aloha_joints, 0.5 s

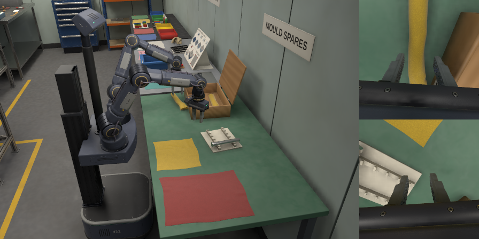R joints -18 34 -10 74 -14 75 -32, 538 -172 116, 0 0 -100, -71 70 0, 36. L joints 16 23 16 95 -29 66 -69, 466 287 66, 0 0 -100, 98 18 -1, 50. Torso joints 407. Base. Camera 314 -1564 948, 8 86 -51, 99 -10 -2
[0.287, 0.398, 0.283, 1.653, -0.501, 1.150, -1.200, 0.45, -0.310, 0.602, -0.178, 1.297, -0.251, 1.315, -0.561, 0.33, 0.407, 0.000, 0.000, 0.000]

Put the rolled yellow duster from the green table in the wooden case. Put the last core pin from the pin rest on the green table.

[0.251, 0.401, 0.282, 1.671, -0.503, 1.141, -1.118, 0.51, -0.172, 0.771, -0.247, 0.981, -0.179, 1.406, -0.429, 0.35, 0.407, 0.000, 0.000, 0.000]
